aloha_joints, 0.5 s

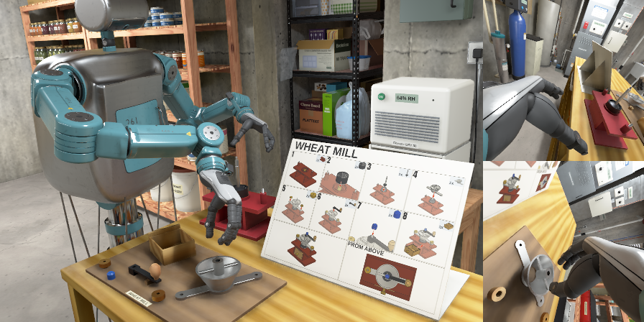R joints 79 39 -91 92 33 -96 73, 550 -319 120, -13 -42 -90, 90 -43 7, 38, tips 15 20 124, 24 73 126, 7 74 126. L joints -11 42 11 130 70 -56 46, 388 215 167, 4 -82 -57, -99 -12 9, 96, tips 15 12 123, 21 -106 124, 4 -106 125. Torso joints 374. Base. Camera 1002 -1079 550, -43 85 -29, 90 43 -7
[-0.187, 0.725, 0.189, 2.277, 1.225, -0.983, 0.809, 1.00, 0.015, 0.012, 0.123, 0.021, -0.106, 0.124, 0.004, -0.106, 0.125, 1.386, 0.683, -1.588, 1.606, 0.571, -1.675, 1.283, 0.40, 0.015, 0.020, 0.124, 0.024, 0.073, 0.126, 0.007, 0.074, 0.126, 0.374, 0.000, 0.000, 0.000]

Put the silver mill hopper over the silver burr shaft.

[-0.187, 0.724, 0.188, 2.274, 1.226, -0.982, 0.807, 1.00, 0.015, 0.012, 0.123, 0.021, -0.106, 0.124, 0.004, -0.106, 0.125, 1.358, 0.653, -1.598, 1.487, 0.554, -1.651, 1.267, 0.40, 0.015, 0.020, 0.124, 0.024, 0.074, 0.126, 0.007, 0.074, 0.126, 0.375, 0.000, 0.000, 0.000]
